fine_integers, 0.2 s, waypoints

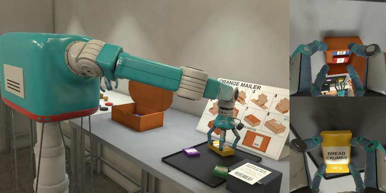R 491 -522 40, 1 0 -100, -38 92 0, 73, tips 0 -46 123, 39 0 123, 0 41 123, -45 0 123. L 454 183 166, 13 -34 -93, 73 66 -14, 56, tips 0 35 123, 35 0 123, 0 -35 123, -35 0 123. Base. Camera -454 -991 448, 70 68 -21, 71 -71 4
49079,-52227,4016,-6123,30759,0,7323,0,-4553,12299,3881,0,12292,0,4110,12316,-4497,0,12328,45369,18272,16576,11257,26292,-3917,5636,0,3486,12296,3518,0,12278,0,-3490,12300,-3516,0,12307,0,0,0

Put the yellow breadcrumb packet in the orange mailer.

49185,-52041,3963,-6259,30740,3,5825,0,-4004,12250,3181,0,12041,0,3160,12065,-3197,0,12078,45371,18277,16571,11257,26291,-3918,5659,0,3473,12294,3587,0,12319,0,-3529,12262,-3486,0,12302,2,-3,0
